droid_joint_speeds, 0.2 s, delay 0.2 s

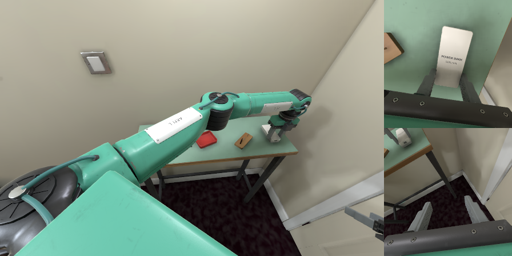R joints 22 93 -42 134 56 -32 42, 483 -353 63, 62 33 -71, 33 -93 -14, 66. L joints 86 -11 -97 32 -87 84 -100, 740 -87 32, -1 1 -100, 59 -80 -1, 47. Torso joints 549. Head 30 44. Camera 126 37 544, 62 36 -70, 50 -87 0

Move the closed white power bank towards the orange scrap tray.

[-0.34, -0.80, 0.10, -0.14, -1.33, 0.14, 0.38, 0.40, 0.10, 0.45, -0.01, 1.23, -0.04, -0.03, 0.88, 0.65, 0.000, 0.00, 0.00]
